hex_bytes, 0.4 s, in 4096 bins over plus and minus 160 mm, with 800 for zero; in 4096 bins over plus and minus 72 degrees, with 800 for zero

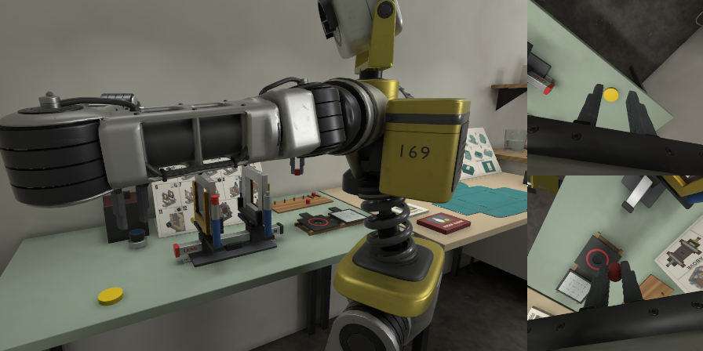R 111 232 989, 1 100 -4, -97 2 22, 17. L -258 227 558, 0 100 0, -60 0 -80, 34. Base. Camera 450, 0 24 97, 100 1 0

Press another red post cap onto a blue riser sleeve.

CDB9626667FA7E45E0FFF800800800800800800B15800800800
